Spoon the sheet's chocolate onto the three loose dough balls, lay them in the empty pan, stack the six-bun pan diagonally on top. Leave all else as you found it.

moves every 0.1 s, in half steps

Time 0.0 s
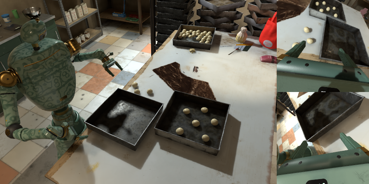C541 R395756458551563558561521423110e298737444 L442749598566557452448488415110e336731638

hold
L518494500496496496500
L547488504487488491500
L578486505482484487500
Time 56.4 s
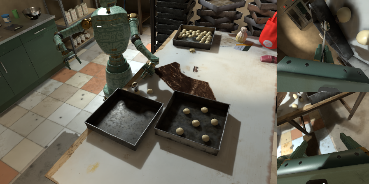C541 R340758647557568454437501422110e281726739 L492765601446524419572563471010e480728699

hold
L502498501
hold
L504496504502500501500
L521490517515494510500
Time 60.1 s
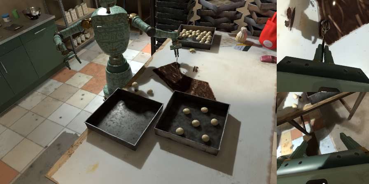C541 R340758647557568454437501422110e281726739 L582791712512589456408527529010e515714708

L485504419e460510478
L485504419
L485504419
L485502419
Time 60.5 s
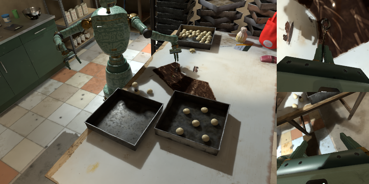C541 R340758647557568454437501422110e281726739 L579792694512589456408527529010e507715704

L485502419
L487504419
L487504419
L487504419
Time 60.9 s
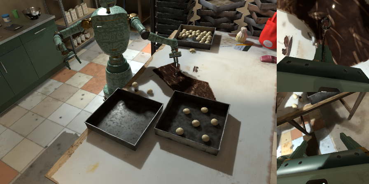C541 R339758647557568454437501422110e281726739 L577793676512589456408527529010e503717702

L485504419
L484504420
L486502421
L486498421
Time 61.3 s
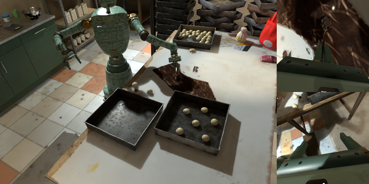C541 R339758647557568454437501422110e281726739 L574794659512589456408527529010e501720702

L487490424
L489466432
L488444440498504499500
L478438446494526495500
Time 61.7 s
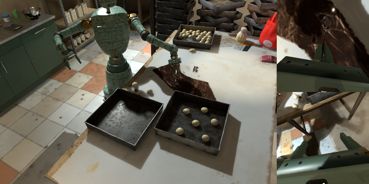C541 R340758647557568454437501422110e281726739 L571787644512589456409528530010e503719702

L468442453490550488500
L457450456486566484500
L449456459483570480500
L444462461479572479500
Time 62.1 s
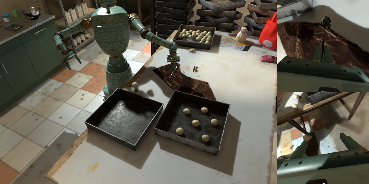C541 R340758647557568454437501422110e281726739 L562777634500584445434541562010e502715701

L440464463477570475500
L439468465473568473500
L437470464472568470500
L437472466467566468500
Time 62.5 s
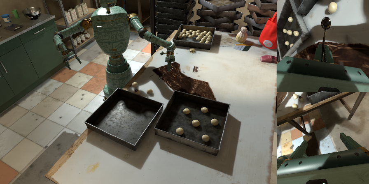C541 R339758647557568454437501422110e281726739 L549770625485574434481563575010e498713700

L437474466463562466500
L437476469462560463500
L437478470459558461500
L436482472455554460500e478504495
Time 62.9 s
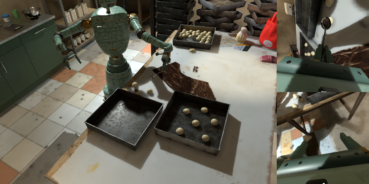C541 R339758647557568454437501422110e281726739 L536765618472560425532579552010e493713698

L435486474454550459500
L436490477452546458500
L437496479450544457500
L445506486454536461500
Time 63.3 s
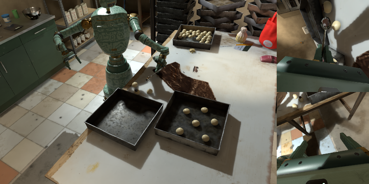C541 R339758647557568454437501422110e281726739 L522763613461543419567574506010e487717697

L456514494462526470500
L475510501478514482500
L492504503
L499500502
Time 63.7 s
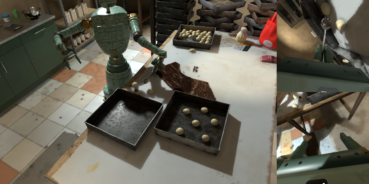C541 R340758647557568454437501422110e281726739 L516765612456535417577562485010e485720698

hold
L505500498499500502500
L523502489493496501500
L542506479486492502500
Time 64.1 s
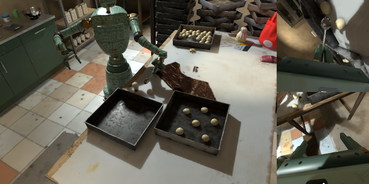C541 R339758647557568454437501422110e281726739 L517765610457533416577562485010e487722698

L547510472483490503500
L542514474485488504500
L528520480488490501500
L513524487493494501500
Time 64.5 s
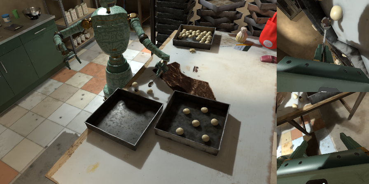C541 R340758647557568454437501422110e281726739 L526769605463523410577561484010e500730704

L497524492
L487518496497498501500
L479510494
L475506492
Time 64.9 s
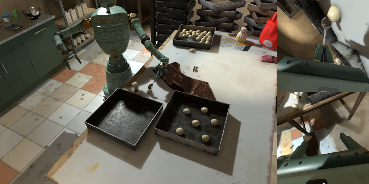C541 R339758647557568454437501422110e281726739 L524773603464521409577561484010e502734706

L475506492
L477508493
L477510493
L479512492
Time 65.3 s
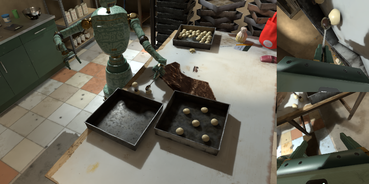C541 R339758647557568454437501422110e281726739 L518774601464521409577562483010e499735705

L480516490
L482516491
L484516492e522514513
L485514495e531516518
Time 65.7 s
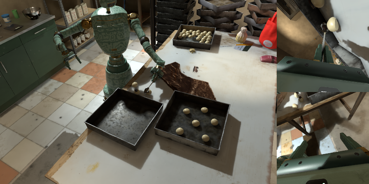C541 R339758647557568454437501422110e281726739 L514778599464521409577561484009e501737707

L495500497e504502502
L504484502e466484478
L512466508e448470470
L517450511e453462470
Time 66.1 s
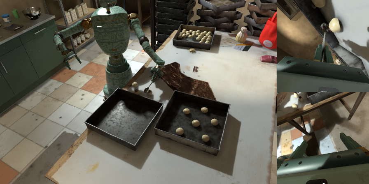C541 R339758647557568454437501422110e281726739 L515776599464522409577561484009e497735704

L524440514500500500500e463458475
L526440515e477458479
L518460509
L507484504
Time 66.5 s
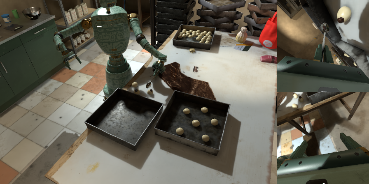C541 R339758647557568454437501422110e281726739 L519765602464522409577561484009e492727700

hold
hold
L512480508494484490500
L527464518489466481500
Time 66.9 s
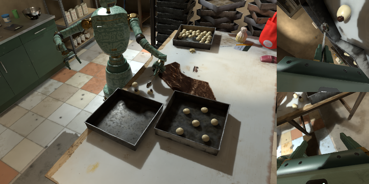C541 R340758647557568454437501422110e281726739 L521763603468521408579559486009e488726699

L538458537483454476500
L552462553479450476500
L563468567475452478500
L566470573473454482500
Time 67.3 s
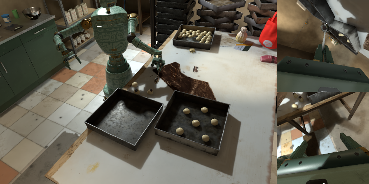C541 R339758647557568454437501422110e281726739 L531755613504510401589545508009e469722697

L567474581470458485500
L565476584468462488500e487516504
L566480591466466492500e503518504
L566480596464470495500e513524504
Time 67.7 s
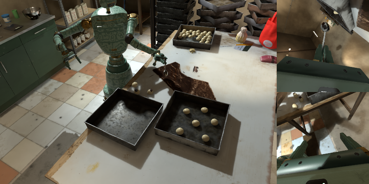C541 R339758647557568454437501422110e281726739 L544751631531486406588541523009e465725698

L566484600463476497500e522530505
L566488605463480502500e530536506
L562490607465486507500e533538510
L558494612466490510500e534540513
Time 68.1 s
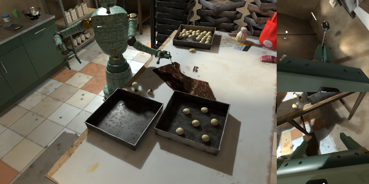C541 R340758647557568454437501422110e281726739 L558748652545464418584548525009e470732700

L553498616468496515500e533542514
L547504615471500521500e529544517
L541510615476506530500e521544520
L535514614480508539500e518542522
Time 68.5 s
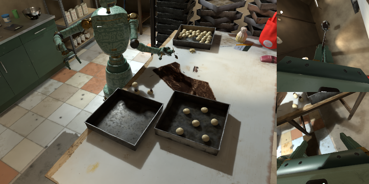C541 R340758647557568454437501422110e281726739 L568749677551456426575565513009e476741703

L525520606486512546500e510538521
L516524598491512554500e505538521
L507532589496512561500e502534519
L498534580501512565500e500530518
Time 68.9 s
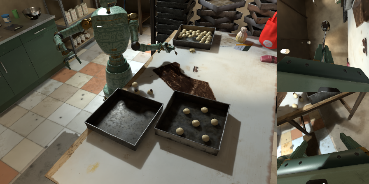C541 R340758647557568454437501422110e281726739 L571754698559473424545589503009e477749708

L491536572503508569500e500526518
L486540563507506571500e504522515
L480542553511504572500e510516512
L478542547512500573500e516510508
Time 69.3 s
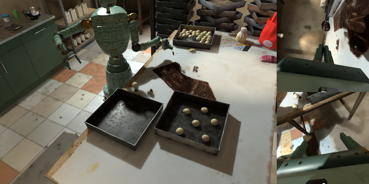C541 R339758647557568454437501422110e281726739 L568763712560509420494600507009e478754711

L476542544517496573500e523500503
L472542538519494574500e531488496
L470544532521492573500e536474487
L469544527524488572500
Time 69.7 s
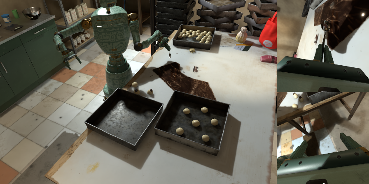C541 R339758647557568454437501422110e281726739 L562773720547549427443581518009e484752710

L470544521527486572500
L470544512528486570500
L476542499527486558500
L482540487524488546500
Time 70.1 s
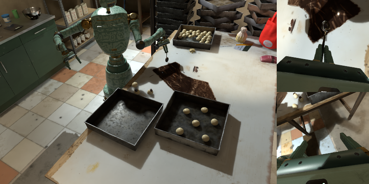C541 R340758647557568454437501422110e281726739 L556782723521580444411539522009e489747708

L488540470513494527500e477526511
L492540453
L494530436
L493516425
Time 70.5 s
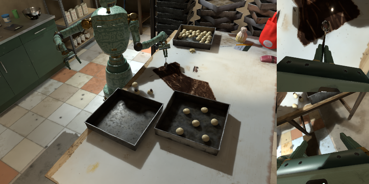C541 R340758647557568454437501422110e281726739 L554790713513585450406527521009e482753710

L492506418
L491504415
L493504416e470512505
L493504416e479512507
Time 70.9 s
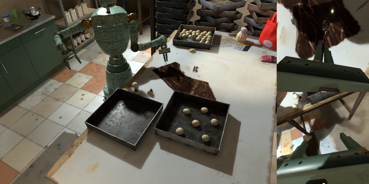C541 R339758647557568454437501422110e281726739 L553792695513585449406527521009e475754711

L493506416500500500500
L493504416
L492504418
L492504418
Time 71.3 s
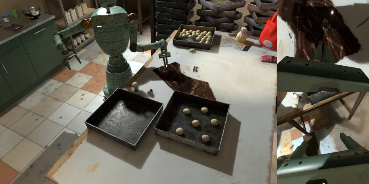C541 R339758647557568454437501422110e281726739 L551793677513586450406527521009e472755711

L494504419
L494500419
L494480423
L497458431497502496500e509480487
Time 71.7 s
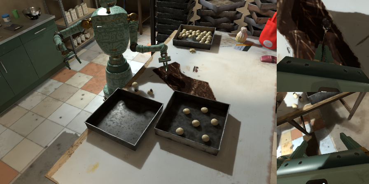C541 R340758647557568454437501422110e281726739 L550792660513586450406527521009e474752709

L499446444496510482500
L502448452493520465500
L503454454490532448500
L504460453491540437500
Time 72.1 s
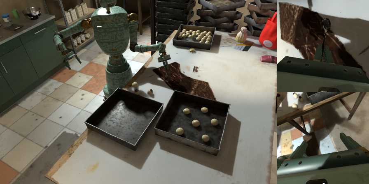C541 R339758647557568454437501422110e281726739 L550782648525579444419549532009e473754711

L496464451494548432500
L486466453497550431500
L471466456499552435500e511552550
L454468461502554438500
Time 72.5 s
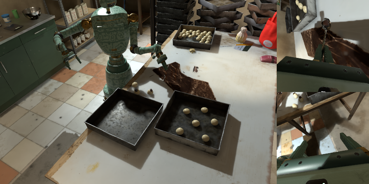C541 R339758647557568454437501422110e281726739 L547774638538562431468579553009e473764720

L436470472504554444500
L420472482503554450500
L405478493503552459500
L396482502503548463500
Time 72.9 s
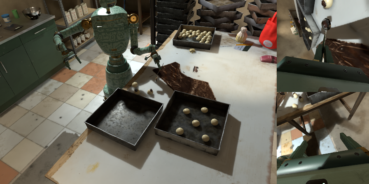C541 R339758647557568454437501422110e281726739 L530768633530551419521579557009e472772729

L391484508500544469500
L385486514497544474500
L383488519495542479500
L384490522494538481500e486522551
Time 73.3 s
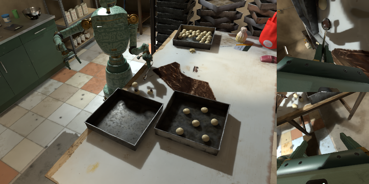C541 R339758647557568454437501422110e281726739 L506766636513545412554572544009e467778739

L383490524493536483500
L386494526492536485500
L402498522490536488500
L424500518489530490500
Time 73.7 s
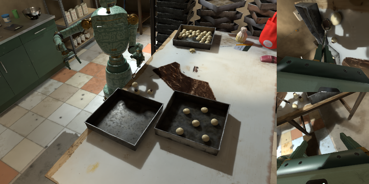C541 R339758647557568454437501422110e281726739 L482765640495539408571566524009e465782750

L459502511492518494500
L487500504
hold
hold
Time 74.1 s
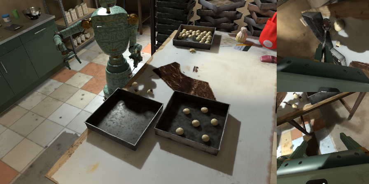C541 R339758647557568454437501422110e281726739 L476765642488536407575564515009e466783753

hold
hold
L528502494494498499500
L550504485487494496500
L556510481485492495500
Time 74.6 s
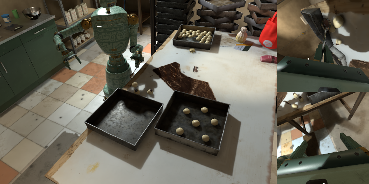C541 R339758647557568454437501422110e281726739 L481766640490532406576564514009e470783753

L545514482487492496500
L526522488492494498500
L509526491496496500500
L496522491
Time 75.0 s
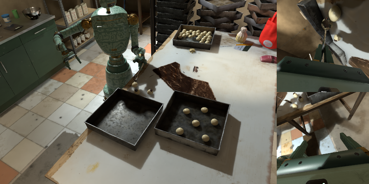C541 R339758647557568454437501422110e281726739 L487770637495526403576564513009e473784755

L487514491
L481506488
L480504486
L479506485
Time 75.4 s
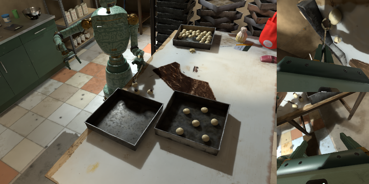C541 R339758647557568454437501422110e281726739 L484772634495525403576564513009e471783754

L480506486
L482508487
L483512485
L485514486
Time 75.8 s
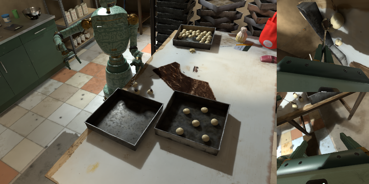C541 R339758647557568454437501422110e281726739 L480775630495525403576564513009e468782752

L487514487
L487516487
L487516489
L495502497
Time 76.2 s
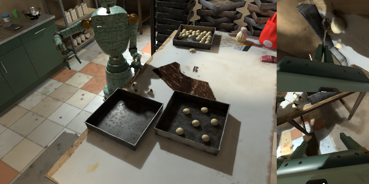C541 R339758647557568454437501422110e281726739 L477778627495525403576564513009e467782750

L504484504
L512464513
L516452517
L519442521
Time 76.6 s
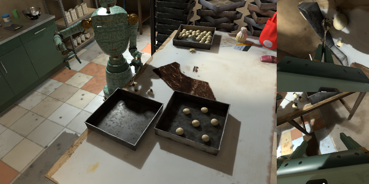C541 R339758647557568454437501422110e281726739 L479772629495526403576564513009e467782750

L521440521
L514460516
hold
L500498500
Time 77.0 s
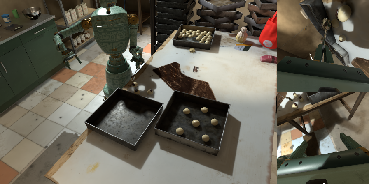C541 R339758647557568454437501422110e281726739 L482764633495526403576564513009e468782749

hold
L502496501500502496500
L505486507503506472500
L512478513507510445500e534500495
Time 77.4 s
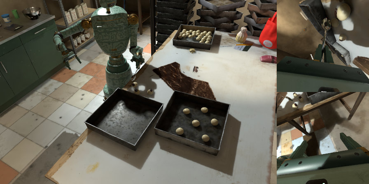C541 R339758647557568454437501422110e281726739 L482763633496527404582557512009e470782749

L521482521510516427500e556500499
L529490528513520417500
L533500532515524411500
L534504535517526412500
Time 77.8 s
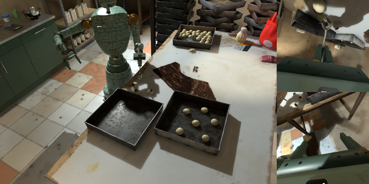C541 R340758647557568454437501422110e281726739 L488761638502537407600500502009e485781750

L532508534518528415500
L535510533520530416500
L535512533523532418500
L535512533523532418500
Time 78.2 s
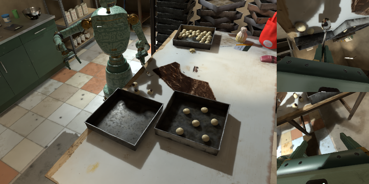C541 R340758647557568454437501422110e281726739 L495763646510547412578442477009e505776753

L535512533524534420500
L536514531526538421500
L536514531528540422500
L536514531530540423500
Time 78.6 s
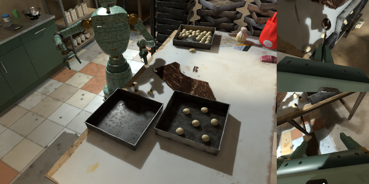C541 R340758647557568454437501422110e281726739 L502766653518555418524417449009e523766756

L537514530531540424500
L536514527535542426500e548448502
L535514524536544429500
L534514522538546429500
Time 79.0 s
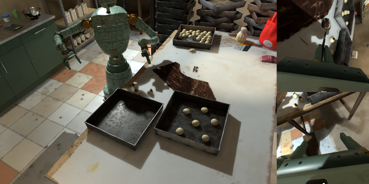C541 R340758647557568454437501422110e281726739 L510770658527562427462437433009e534754757

L534512517540548429500
L531508509541548431500
L526502497536544442500
L517498488529534456500
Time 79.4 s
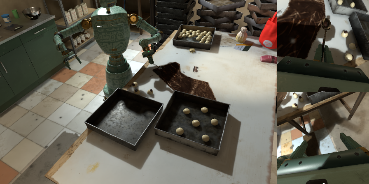C541 R340758647557568454437501422110e281726739 L517772660535567435420486442009e539746754

L509496491517520475500
hold
hold
L500498500
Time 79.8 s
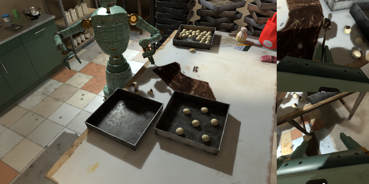C541 R340758647557568454437501422110e281726739 L518771659537568437414500449009e539744752

hold
B499503499
B498509497
B496517496
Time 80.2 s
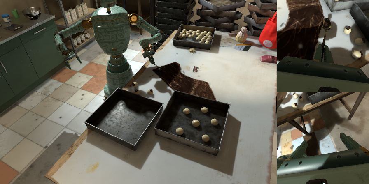C541 R341759648557568454436501423110e282726740 L519771659537568437414500449009e541745752

B494523494
B492529492
B491535490
B490540489
